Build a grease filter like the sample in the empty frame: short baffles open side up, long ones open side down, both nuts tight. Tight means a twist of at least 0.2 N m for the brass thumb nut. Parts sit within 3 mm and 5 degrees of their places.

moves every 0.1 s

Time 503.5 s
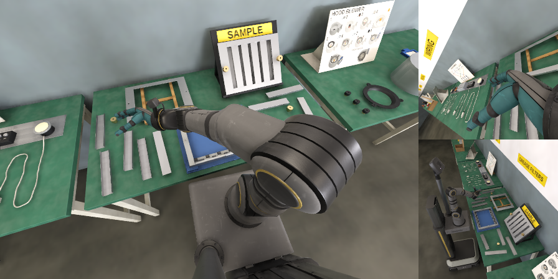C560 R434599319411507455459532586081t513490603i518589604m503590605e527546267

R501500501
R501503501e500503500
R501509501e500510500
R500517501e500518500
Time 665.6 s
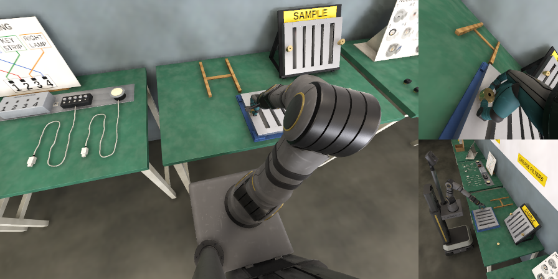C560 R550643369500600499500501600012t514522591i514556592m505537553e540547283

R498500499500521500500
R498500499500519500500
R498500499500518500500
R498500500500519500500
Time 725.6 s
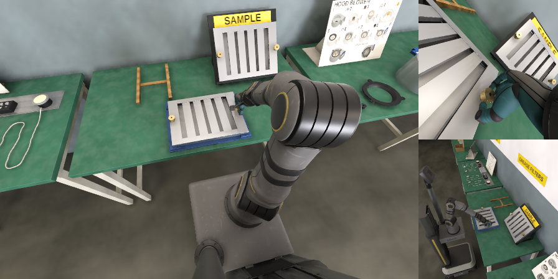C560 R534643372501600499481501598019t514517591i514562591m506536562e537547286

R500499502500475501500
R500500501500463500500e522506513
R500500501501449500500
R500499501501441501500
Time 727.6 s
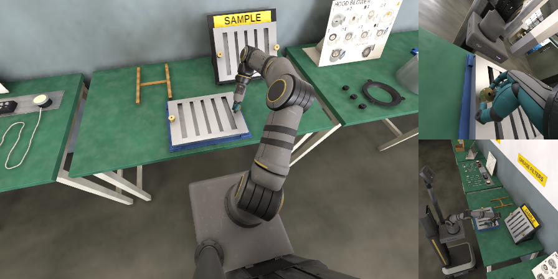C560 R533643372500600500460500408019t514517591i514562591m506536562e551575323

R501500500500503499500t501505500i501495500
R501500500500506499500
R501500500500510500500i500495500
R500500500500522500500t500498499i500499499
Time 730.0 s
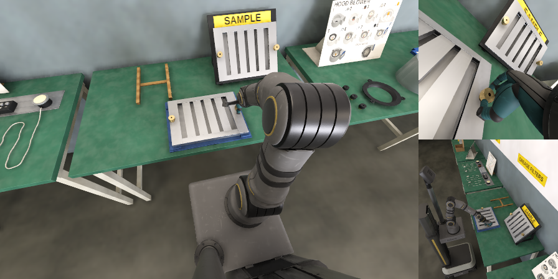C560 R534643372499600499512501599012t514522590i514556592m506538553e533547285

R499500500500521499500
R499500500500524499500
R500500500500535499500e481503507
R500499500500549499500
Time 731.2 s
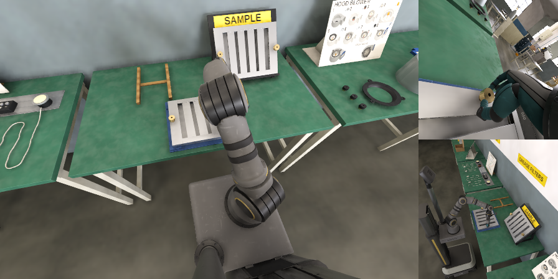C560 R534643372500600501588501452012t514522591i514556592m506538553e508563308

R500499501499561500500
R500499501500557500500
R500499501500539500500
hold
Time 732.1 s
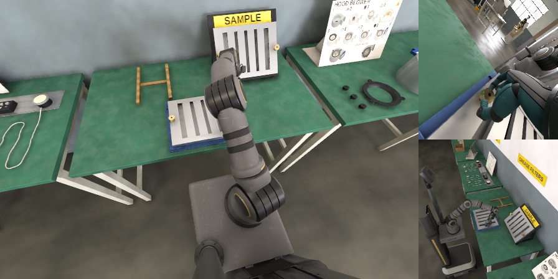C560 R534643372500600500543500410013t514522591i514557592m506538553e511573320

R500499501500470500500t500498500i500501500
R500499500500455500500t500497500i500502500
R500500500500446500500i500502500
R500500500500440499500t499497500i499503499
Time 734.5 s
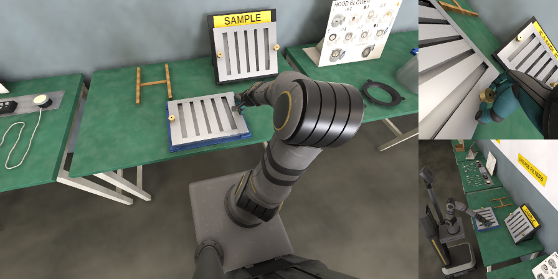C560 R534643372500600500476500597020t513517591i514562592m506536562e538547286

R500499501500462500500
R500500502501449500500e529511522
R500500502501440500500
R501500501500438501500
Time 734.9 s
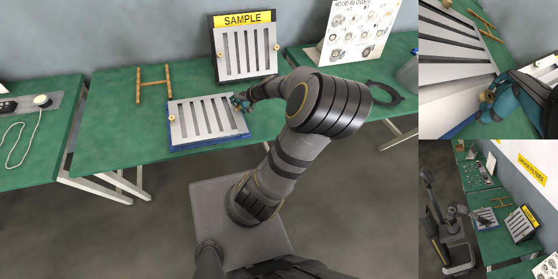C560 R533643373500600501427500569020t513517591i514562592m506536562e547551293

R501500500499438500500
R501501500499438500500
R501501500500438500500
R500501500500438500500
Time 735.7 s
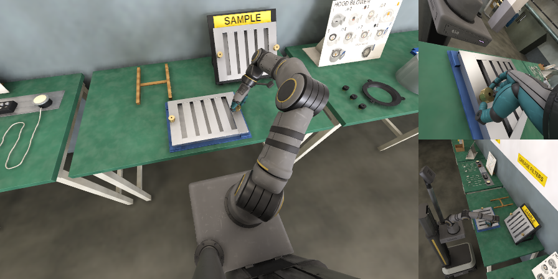C560 R534643372499600500426500433020t513517591i514562592m506536562e554572319

R499500500500465499500
hold
hold
hold
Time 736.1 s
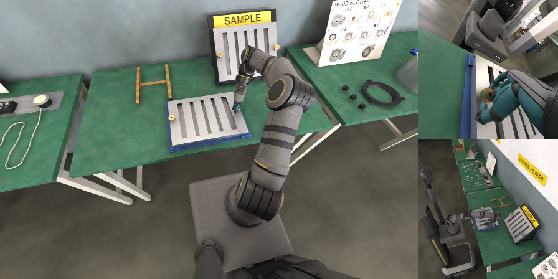C560 R534643372499600500458500409020t513517591i514562592m506536562e551575323

R499499499t501504500i501496500
R499499499500502499500t501505500i501495500
R500500499500505499500i501495500
R500500500499510500500i500495500
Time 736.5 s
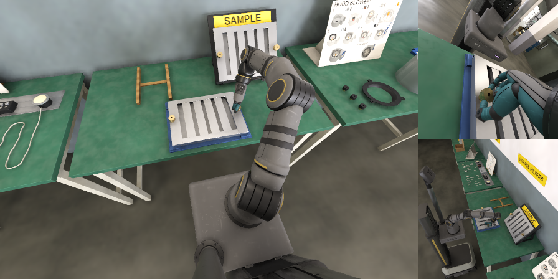C560 R533643372500600500457500410015t514520591i515558592m506536562e551575322

R500500500500522500500t500497500i500497500
R500500500500536500500t500500499i500497499
R501500500500549500500t501505498i501494497m500500497
R501499501500557500500t501509497i502492496
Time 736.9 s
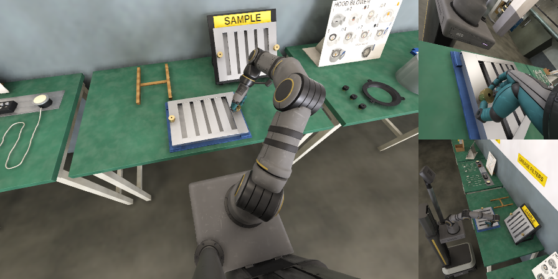C560 R533643372501600500425500434014t514520590i515556591m506536562e554571318

R501499501500560501500
R501499500500561501500t501509497i501490496m500500497
R501499499500562501500i501490496
R501499499500562500500m500500497
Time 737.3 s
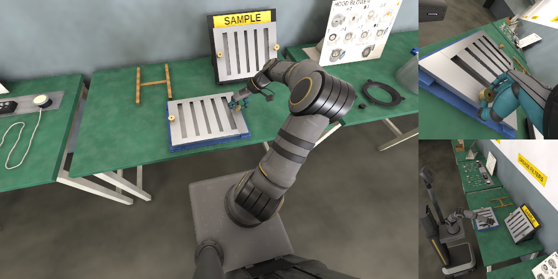C560 R533643372500600499400500495013t514521590i515555591m506537558e555560305

R501499499500562500500m500500497
R500499499500561500500
R500499499500561500500
R500499498500559500500m500500498
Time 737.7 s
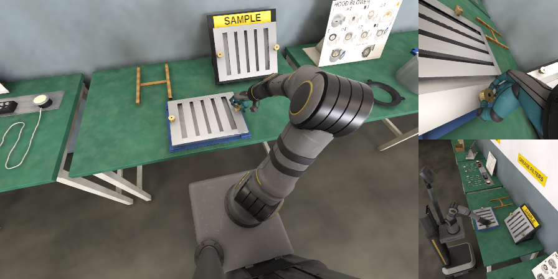C560 R534643372499600500432500574012t513521591i514556592m506537555e546551292

R500499498500547500500
R500499499501534500500
R500500499500525499500
R500500499500523499500m500501499
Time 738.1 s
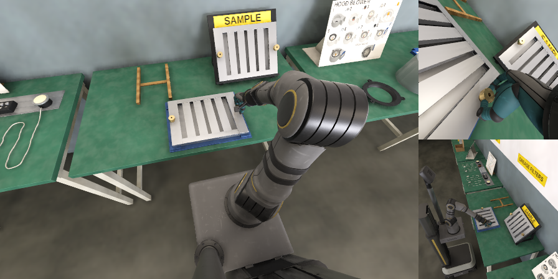C560 R534643372499600500477500597012t514522590i514556592m506537553e539547286

R499500499500522500500
R499500499500521500500
R499500499500520500500
R498500499500519500500
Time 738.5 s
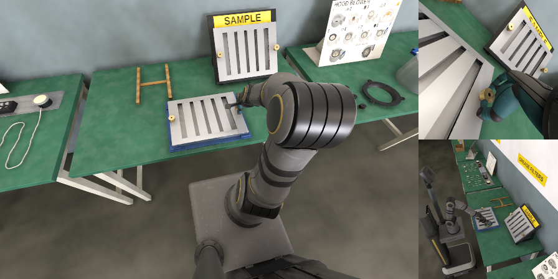C560 R534643372499600500504500600013t514522590i514556592m506538553e534547285

R499500499500519500500
R499500499500519500500
R499499499500519499500e487501500
R499499499500521499500
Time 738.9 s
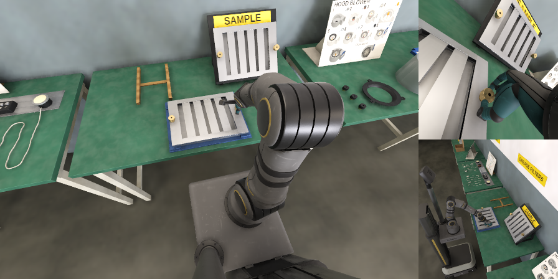C560 R534643372499600500528500596013t514522590i514556592m506538553e530547285

R499499500500534499500
R499499500500548499500
R499499500500558499500
R499499500500561499500
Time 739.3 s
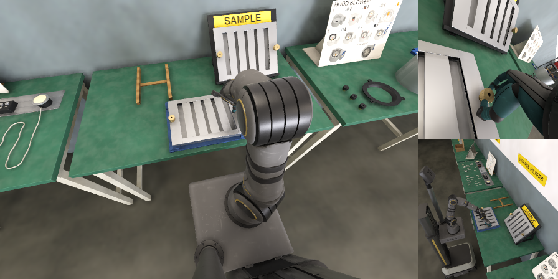C560 R534643372499600500573500569013t514522590i514556592m506538553e522549289

R499499500500561499500
R499499501500561500500
R499499501500561500500
R499499501500561500500
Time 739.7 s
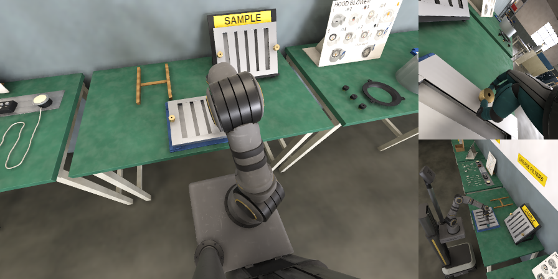C560 R534643371500600501600500498013t514522591i514556592m506538553e511557301

R499499501500561500500
R499499501499561500500
R499499501499561500500
R499499501499558500500
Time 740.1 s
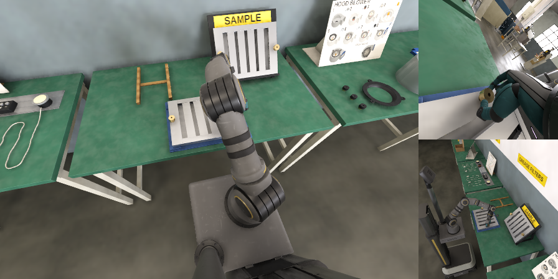C560 R534643371500600501576500435013t514522591i514556592m506538553e509569315

R499499501500540500500
R500499501
hold
hold
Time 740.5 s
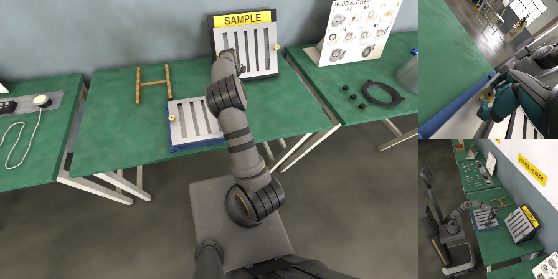C560 R533643372501600500541500409013t513522591i515556592m506538553e512573320

R500499501500499501500t501506498i501492497
R500499501499495501500t500502499i500497499
R500499501499483501500t500499500i500501500
R500499501500470501500t500498500i500501500
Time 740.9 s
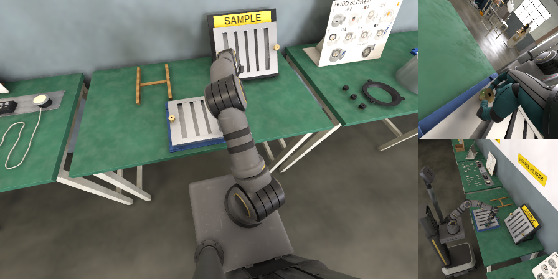C560 R533643372500600500552500415014t513521591i514558593m506538553e511573319

R500499500500457500500t500497500i500502500
R501499500500448500500t499497500i500502500
R501499500500443500500t500495500i500505499m500500502
R501499500500441500500t500497500m500499505
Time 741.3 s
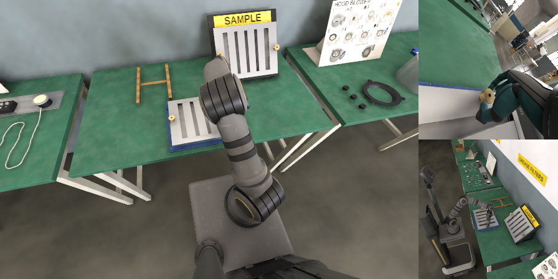C560 R534643372499600500589500455018t513518591i514560592m506538553e509564310

R500500500500441499500m500498506
R500500500500441499500i499500500m500499506
R500500500500442500500m500500505
R500500500500445500500
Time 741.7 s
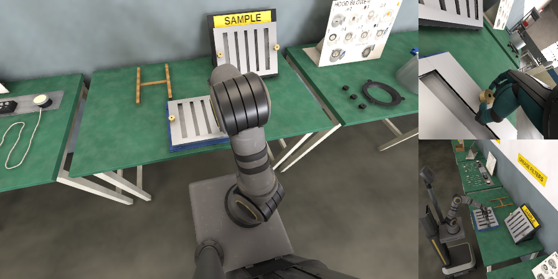C560 R534643372500600499593500536021t513516591i513563592m506536561e514554296

R500500499500462500500
Rm500500501
hold
hold
hold
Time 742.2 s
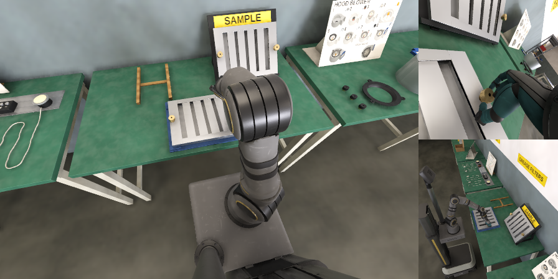C560 R534643372501600499582500558021t513516591i513562592m506536562e519550291

hold
hold
R501500502
hold
hold
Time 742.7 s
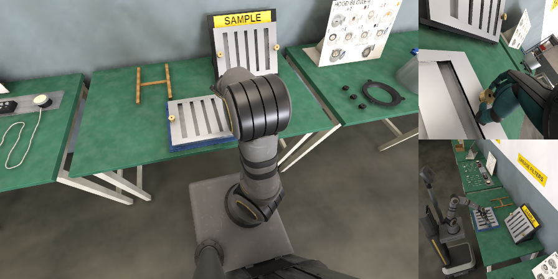C560 R534643372501600499582500557021t513516591i513562592m506536562e519550291

hold
R501499500t501503500i501497500
Rt501505500i501495500
R500500499i501495500
Ri500495500
Rt500502500i500495500
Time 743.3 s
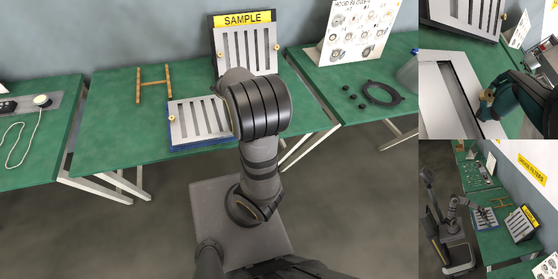C560 R534643372501600499582500557014t514521591i514558592m506536562e519550291

R500500500500504500500t500502500i500500499
R500500500500508500500t500501499i501495498
R500500500500510500500t501510496i503488494m500500498
R501500500500511500500t502517492i504480489m500500497
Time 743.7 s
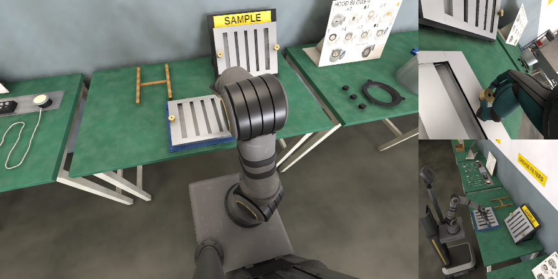C560 R534643372500600499586500551012t514522590i515556592m506536562e518551292

R500499500500511500500t503519491i504480488
R500499501500512500500t503521490i504478487m500500497
R500499500500512500500i504478487m500500497
R500500500500512500500
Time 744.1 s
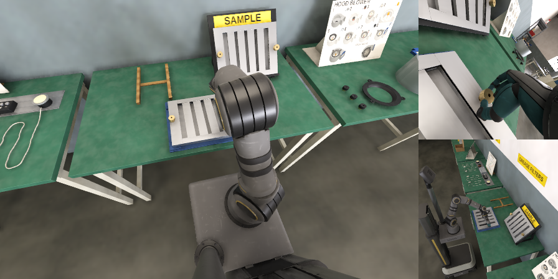C560 R534643372500600499592500538012t514522591i514556592m506536558e516552294

R500500500500511500500m500500497
R500500500500511500500
R500500500500512500500
R500500500500512500500i504478486m500501498
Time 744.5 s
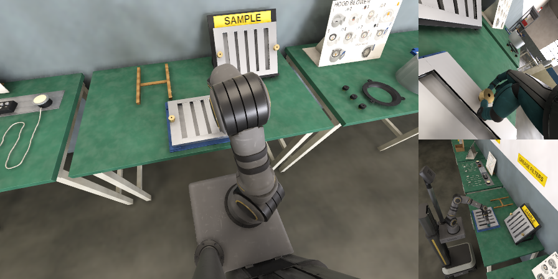C560 R534643372500600499597500524012t513522591i515556592m506536555e513554297

R500500500500512500500
R500500500500511500500
R500500500500511500500
R500500500500512500500
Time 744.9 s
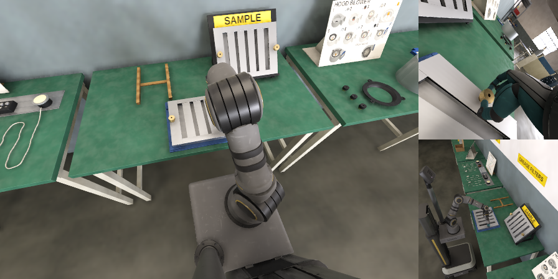C560 R534643372500600500599500510012t513522591i515556592m506537554e512556299

R500500500500512500500
R500500500500512500500
R500500500500512500500
R500500500500511500500
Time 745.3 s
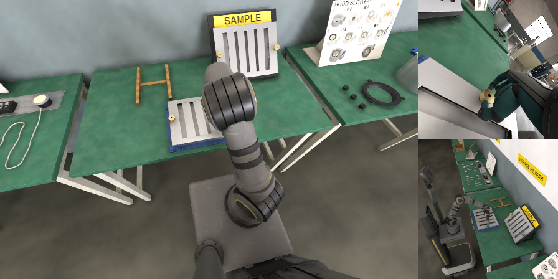C560 R534643372500600499600500496012t512522591i515556592m506537553e510558302

R500500500500508501500
hold
R500500499
hold
Rt507521489m500501499
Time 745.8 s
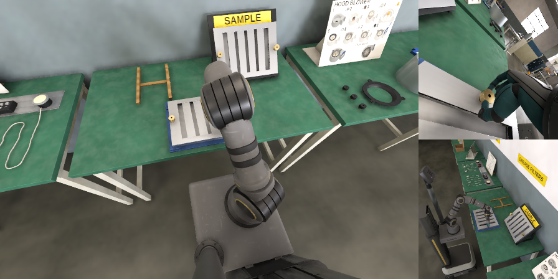C560 R534643372500600500599500489012t511522591i515556592m506537553e510559303

R500500499500501500500
R500500499500504500500
R500500499500508500500
R500500500500511500500
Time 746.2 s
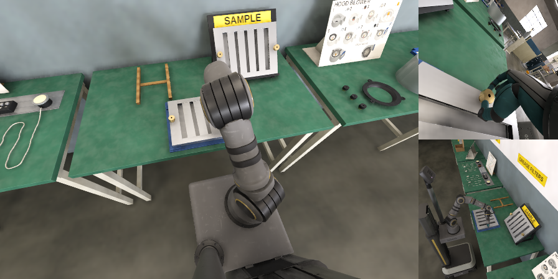C560 R534643372500600500599500486013t512522591i515556592m506538553e509559303

R500500500500512500500
R500500500500511500500
R500500500500511500500
hold
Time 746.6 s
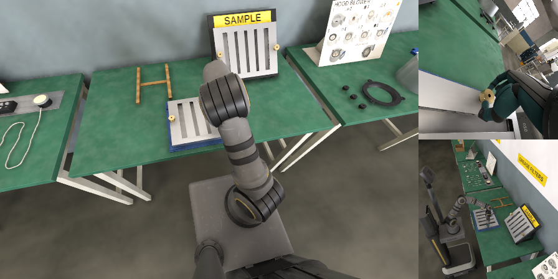C560 R534643372500600500596500473013t511522591i515556592m506538553e508562306

hold
hold
Rt507517493i503483491
Rt503506498i501493498
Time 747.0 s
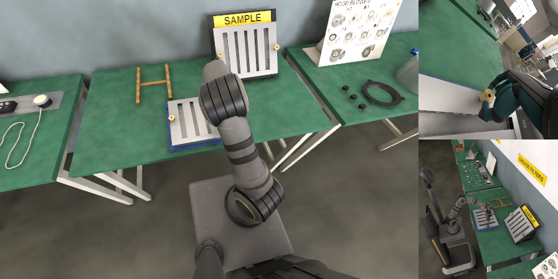C560 R534643372500600500595500470013t510522591i515556592m506538553e508562307

R500500501500501500500t499499500i498500500
Rt497498500i494502500
Rt499498500i497502500
Rt499497500i499503500
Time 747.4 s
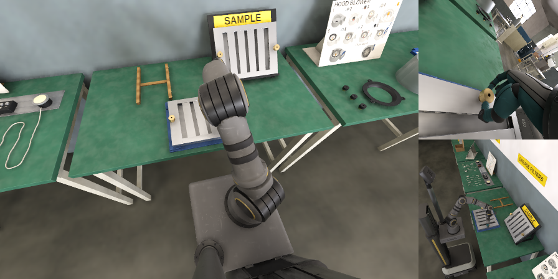C560 R534643372500600499595500469015t510521591i516558593m506538553e508562307

R501500500t500494501i499506499m500499501
Rt501495500i498507499m500499505
Rt503497500i499504499m500498506
Rt503499499i499501499m500499506
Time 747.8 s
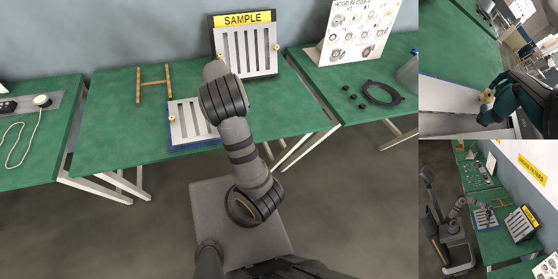C560 R534643372500600499595500469023t511515591i514564592m506537556e508562307

Rm500500505
hold
Rt501500500m500500503
hold
hold
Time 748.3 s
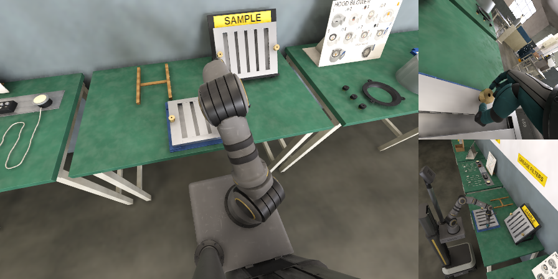C560 R534643372500600499595500469023t513515591i513564591m506536562e508562307

R501488500t500499500i500501500
R501477500500499500500
R501469500500494500500
R500468500500488500500
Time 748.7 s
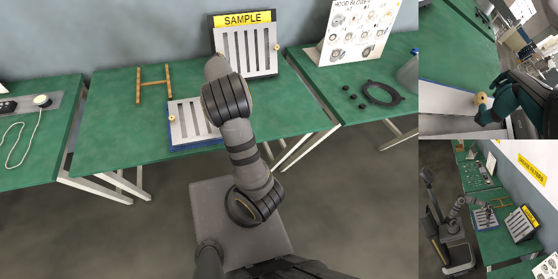C560 R534636372500600500596500471024t513514591i513564591m506536563e510560304

R500469499500482500500
R501471497500479500500
R502473493500478500500
R503475488500479500500
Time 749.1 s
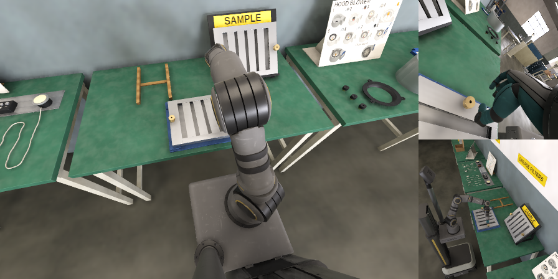C560 R534625371500600500600500496024t513514591i513565591m506536563e515553295

R504478483500479500500
R505482479499479500500
R506486477499478500500
R506489475499478500500
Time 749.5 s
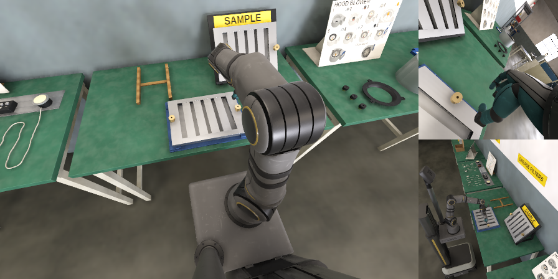C560 R536618363500600500597500523024t513514591i513565591m506536563e527547282

R506491475500479500500
R505493477500481500500
R503495485500487500500
hold
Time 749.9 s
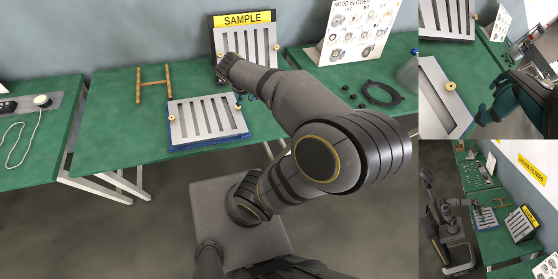C560 R537615355500600500589500546024t513514591i513565591m506536563e542546271

hold
hold
hold
hold
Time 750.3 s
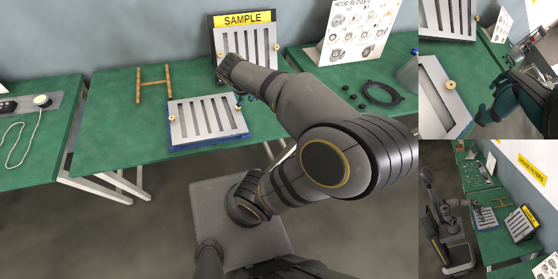C560 R537615355500600500588500547024t513514591i513565591m506536563e543546270

hold
hold
hold
hold
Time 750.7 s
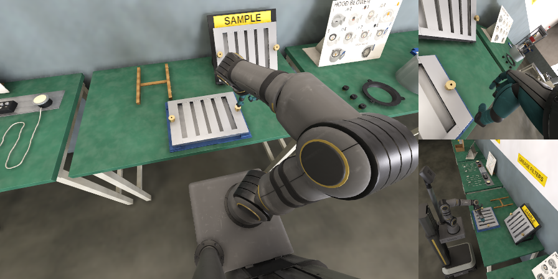C560 R537615355500600500588500547024t513514591i513565591m506536563e543546270

hold
hold
hold
hold
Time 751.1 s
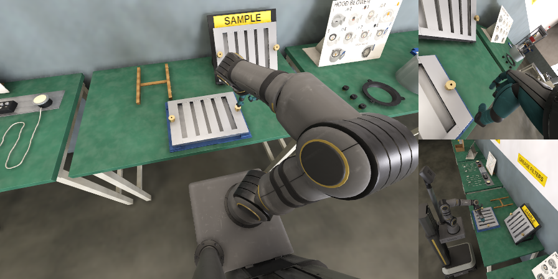C560 R537615355500600500588500547024t513514591i513565591m506536563e543546270

done
